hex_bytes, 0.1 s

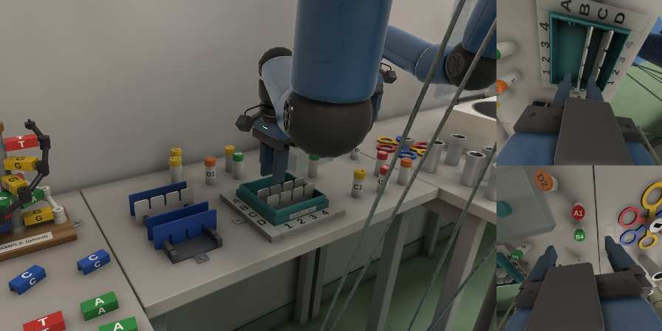R 319 327 1041, 0 100 0, 84 0 55, 94. L 62 364 749, 0 100 1, 55 0 -84, 32. Base. Camera 452, 1 42 91, 100 -3 0

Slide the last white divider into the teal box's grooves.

8008008008008008000006CC7877D6800800800970800800800
